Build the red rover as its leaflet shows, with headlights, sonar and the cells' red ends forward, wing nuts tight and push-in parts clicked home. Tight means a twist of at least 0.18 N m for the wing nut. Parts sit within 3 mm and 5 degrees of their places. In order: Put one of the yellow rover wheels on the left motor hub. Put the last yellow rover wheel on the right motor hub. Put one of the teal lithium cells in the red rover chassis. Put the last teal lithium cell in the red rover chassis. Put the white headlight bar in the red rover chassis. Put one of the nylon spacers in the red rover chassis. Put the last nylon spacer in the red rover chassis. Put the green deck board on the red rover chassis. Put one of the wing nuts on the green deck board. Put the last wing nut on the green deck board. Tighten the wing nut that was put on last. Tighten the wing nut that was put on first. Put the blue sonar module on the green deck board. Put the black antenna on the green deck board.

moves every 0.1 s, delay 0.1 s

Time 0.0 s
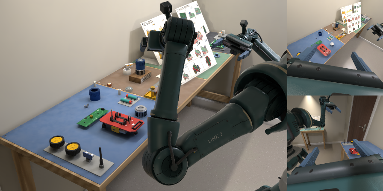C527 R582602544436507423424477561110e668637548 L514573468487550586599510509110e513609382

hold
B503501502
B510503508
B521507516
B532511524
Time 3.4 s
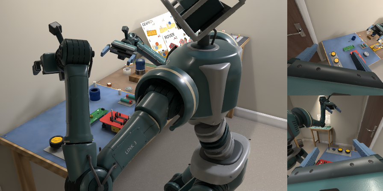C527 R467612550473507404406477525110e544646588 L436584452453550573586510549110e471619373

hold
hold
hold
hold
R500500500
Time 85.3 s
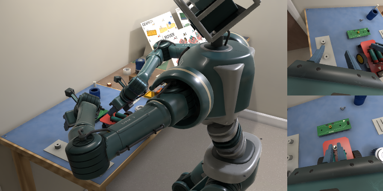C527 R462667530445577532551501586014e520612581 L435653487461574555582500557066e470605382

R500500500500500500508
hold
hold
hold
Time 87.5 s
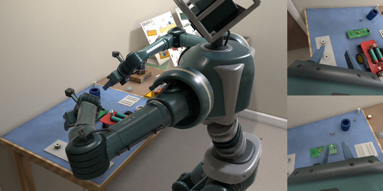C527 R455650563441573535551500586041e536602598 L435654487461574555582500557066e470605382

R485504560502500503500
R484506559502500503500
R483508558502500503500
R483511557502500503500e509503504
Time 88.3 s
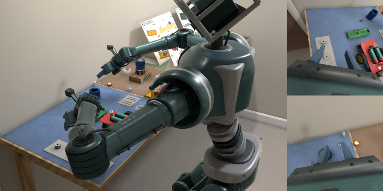C527 R440658611435566539551500586041e547605605 L435653487461574555582500557066e470605382

R485528538
R488528526501500501500
R491524514
R495515504
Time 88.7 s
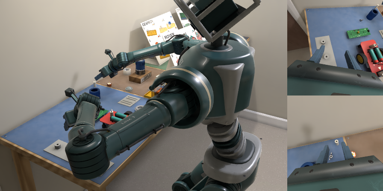C527 R434669626434563540551500586041e543612602 L435653487461574555582500557066e470605382

R498506500
hold
hold
hold
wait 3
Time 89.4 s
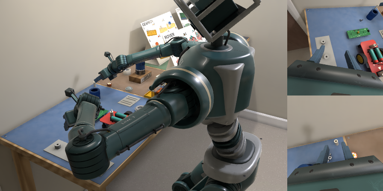C527 R433672626434563540551500586041e541614600 L435653487461574555582500557066e470605382

R495505504
R490510509500500501500
R487514511
R487514510
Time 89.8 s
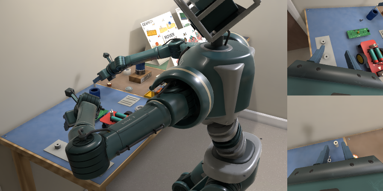C527 R430675629433563540551500586041e538616598 L435653487461574555582500557066e470605382

R488512508
R491509506
R495505504
hold
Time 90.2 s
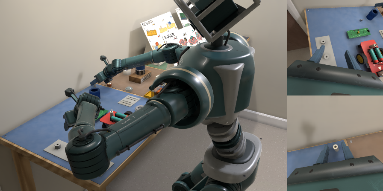C527 R426679631433563540551501586041e531619591 L435653487461574555582500557066e470605382

hold
R500500500
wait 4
R500500500500500500466
hold
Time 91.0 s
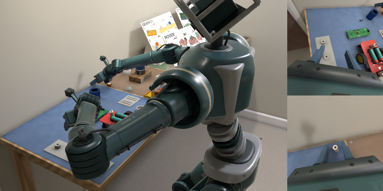C527 R426679632433563540551501586041e530620590 L435653487461574555582500557066e470605382

hold
hold
hold
hold
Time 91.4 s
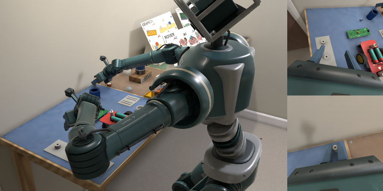C527 R426679632433563540551501586014e530620590 L435653487461574555582500557066e470605382

hold
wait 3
R502489495500497499500
R505477488500493497500e514480519
R512471473499487495500
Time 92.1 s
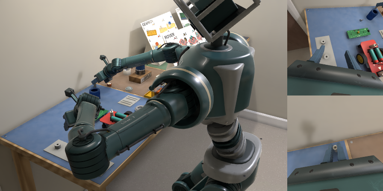C527 R426676630432563538549500587014e531619591 L435654487461574555582500557066e470605382

R519474456499481493500
R524477445498478493500
R525480442498477493500
R526482439498477494500
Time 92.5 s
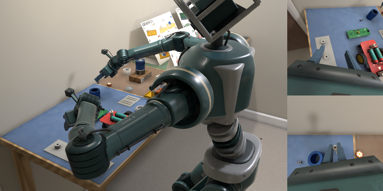C527 R435666613431569519525498597014e543608602 L435653487461574555582500557066e470605382

R526484439499477495500e523484511
R527485438499477497500e520484509
R528486438498477498500
R528488438498478498500
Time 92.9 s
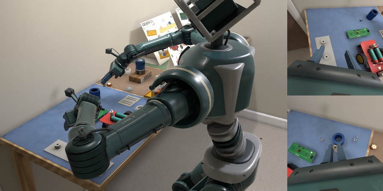C527 R446659588432573497493498600014e553602608 L435654487461574555582500557066e470605382

R528487438498478499500
R528489438498478500500
R528489438498478501500
R528491437497478502500e503498502
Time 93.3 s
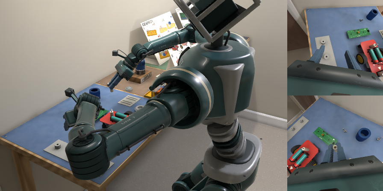C527 R459654563437573475463500593014e559600610 L435653487461574555582500557066e470605382

R528492437497477502500e500499501
R529493438497477503500e497501500
R529495437497478504500e493503498
R528497441496479505500e491506497
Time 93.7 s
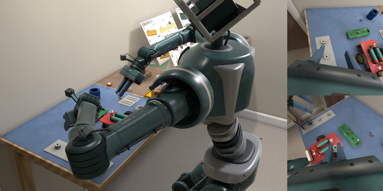C527 R472650538446570453436501577014e560599610 L435654487461574555582500557066e470605382

R526501445496480505500e489508497
R520507458496484505500
R513512472498490503500
R507510485
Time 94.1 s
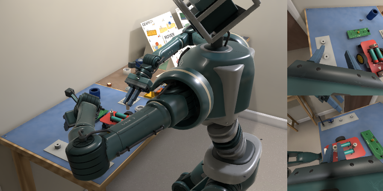C527 R482652519455563437419500558014e556602609 L435653487461574555582500557066e470606382

R503505495499499500500
hold
R500500501500500500500
hold
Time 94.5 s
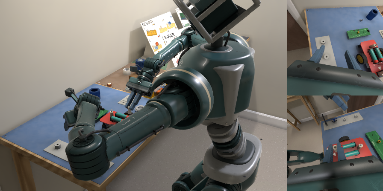C527 R483653516456562435417500556014e554605608 L435653487461574555582500557066e470606382

hold
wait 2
R500501500
R499503499
R499505499
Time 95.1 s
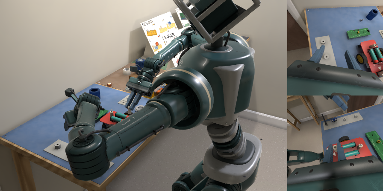C527 R483654516456563436417499556014e554605608 L435653487461574555582500557066e470606382

R500505499500500499500
R500505499
R500505499
R500506500
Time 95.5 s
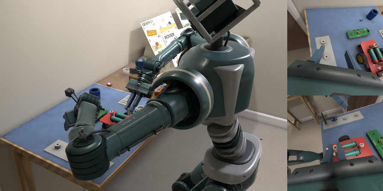C527 R483656516457563436417500556014e554606608 L435653487461574555582500557066e470606382

R500506500
R500508500
R499506500
R500505500
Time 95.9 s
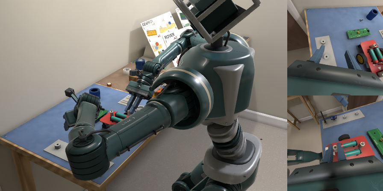C527 R483658516457563436417500556014e553607608 L435654487461574555582500557066e470606382

R500505500
R500506500
R500506500
R500505500
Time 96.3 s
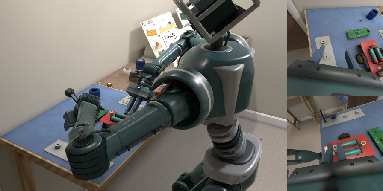C527 R483660516456563436417500556014e553608608 L435653487461574555582500557066e470606382

R500505500
R500505499
R500505499
R500505500
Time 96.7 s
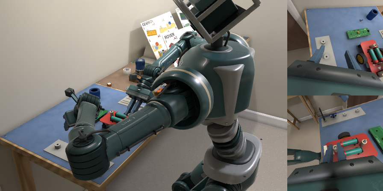C527 R483663516456563436417500556014e553610607 L435653487461574555582500557066e470606382

R500506500
R500506500
R500506500
R500505500
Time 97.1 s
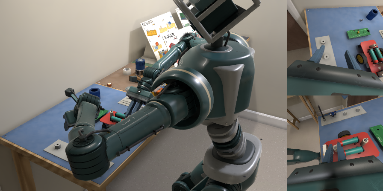C527 R483665516456563436417500556014e553611607 L435653487461574555582500557066e470606382

R500505500
R500505500
R500506500e498501498
R500506500e498499499
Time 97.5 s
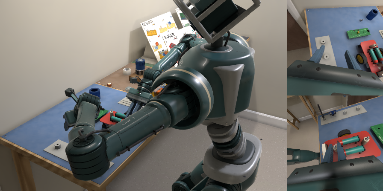C527 R483666516456563436417500556014e553612607 L435653487461574555582500557066e470606382

hold
R499500500500500500500
R500500500501500499500
L500499500
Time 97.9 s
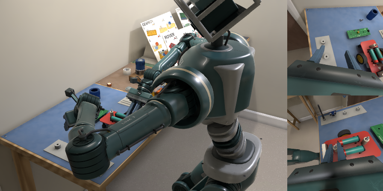C527 R483666516456562435417500556014e553612607 L435654487461574555582500557066e470605382

hold
hold
hold
R500501500500500500514
R500501500500500500508
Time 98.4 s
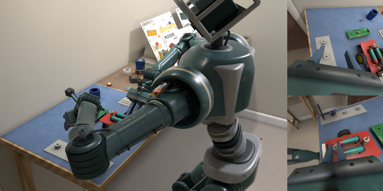C527 R483666516456563436417500556014e553611607 L435653487461574555582500557066e470605382

hold
hold
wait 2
R502494503
R505488506
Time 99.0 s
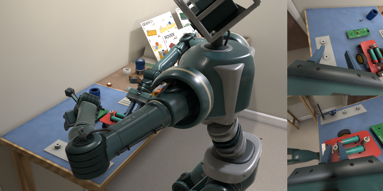C527 R483667516456563436417500556022e553612607 L435653487461574555582500557066e470605382

R506484509
R507484509
R504489506
hold
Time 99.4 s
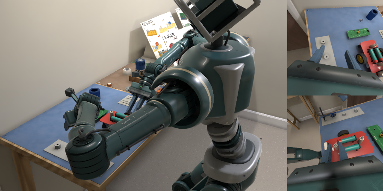C527 R485660519456563436417500556022e557608609 L435653487461574555582500557066e470605382

hold
hold
R487496511503499498540
R473493524506499496540
R459494534507498496540
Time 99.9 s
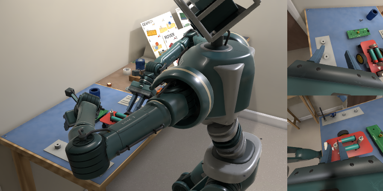C527 R484660521457565437417500556027e557606609 L435653487461574555582500557066e470605382

R453500539507498495540
R449505541507498495535
R449509540508498495500
R451514536508498495500
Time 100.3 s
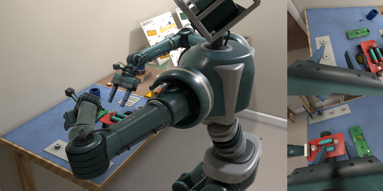C527 R465659536464573442415500553063e548605605 L435653487461574555582501557066e470605382

R454519531507498496500
R466523519505499497500
R477523509
R489515503502500500500
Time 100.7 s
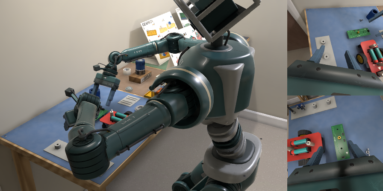C527 R446666547470580448414501550080e534609596 L435653487461574555582500557066e470605382

R496506502
hold
R500501500
hold
